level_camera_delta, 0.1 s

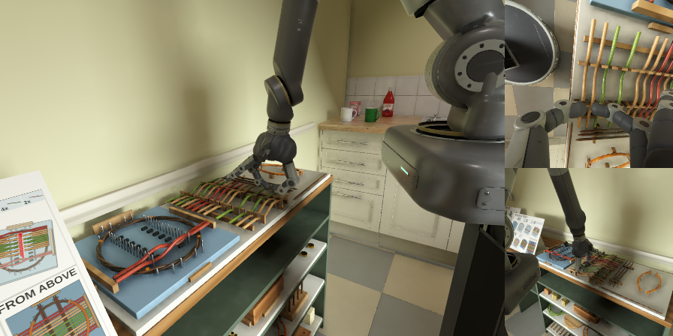R 40 299 719, -12 98 15, -86 -18 48, 6, tips 0 -16 158, 30 123 159, 0 13 160, -30 124 157. Base. Camera 390, -1 31 95, 100 4 0

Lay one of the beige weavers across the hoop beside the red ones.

R509528507500511499501t500500500i500503498m500500500r500500500 B500500500
